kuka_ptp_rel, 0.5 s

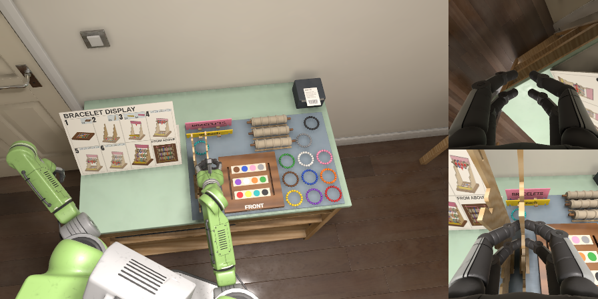R joints -29 -35 84 67 19 -77 116, 556 53 173, 69 33 -65, 43 -90 0, 0, tips 18 -8 146, 18 8 146, -18 7 146, -18 -8 145. L joints 59 0 74 41 114 155 -133, 321 594 125, 0 0 -100, 99 -15 0, 18, tips 18 17 146, 18 -17 147, -18 -17 147, -18 17 147. Torso joints 673. Base. Camera 69 -162 1474, 40 13 -91, 32 -95 1

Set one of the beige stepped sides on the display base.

R: PTP_REL {A1 8.93, A2 -3.36, A3 1.91, A4 4.92, A5 7.56, A6 0.37, A7 -8.16}
L: PTP_REL {A1 -0.06, A2 0.00, A3 0.01, A4 -0.01, A5 -0.03, A6 0.01, A7 0.04}
L: GRIP(18.4)
